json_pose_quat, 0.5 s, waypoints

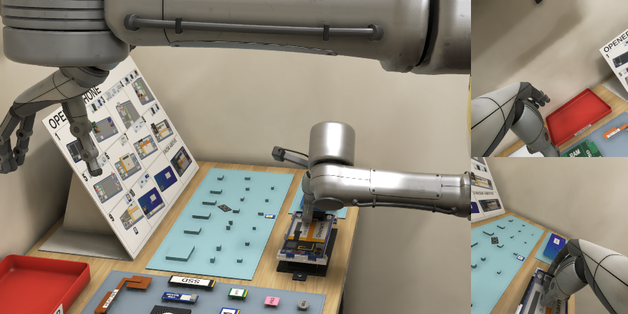R 380 -448 44, 22 -6 -97, -5 -100 5, 6, tips 17 35 122, 18 67 124, 7 47 76, -11 44 67. L 674 -26 309, 0 0 -100, -100 0 0, 104, tips 9 10 133, 25 -112 135, 6 -113 135, -11 -113 131. Base. Camera 194 876 736, 22 -89 -39, -97 -23 -2
{"right": {"position": [0.380, -0.448, 0.044], "rotation": [0.029, 0.993, -0.024, 0.111], "gripper": 0.006, "thumb": [0.017, 0.035, 0.122], "index": [0.018, 0.067, 0.124], "middle": [0.007, 0.047, 0.076], "ring": [-0.011, 0.044, 0.067]}, "left": {"position": [0.674, -0.026, 0.309], "rotation": [0.000, 0.708, -0.707, -0.002], "gripper": 0.104, "thumb": [0.009, 0.010, 0.133], "index": [0.025, -0.112, 0.135], "middle": [0.006, -0.113, 0.135], "ring": [-0.011, -0.113, 0.131]}, "base": [0.000, 0.000, 0.000]}

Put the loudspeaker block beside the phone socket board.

{"right": {"position": [0.380, -0.448, 0.043], "rotation": [0.030, 0.992, -0.018, 0.119], "gripper": 0.004, "thumb": [0.017, 0.037, 0.122], "index": [0.018, 0.065, 0.123], "middle": [0.007, 0.047, 0.075], "ring": [-0.011, 0.044, 0.068]}, "left": {"position": [0.673, -0.026, 0.310]}}
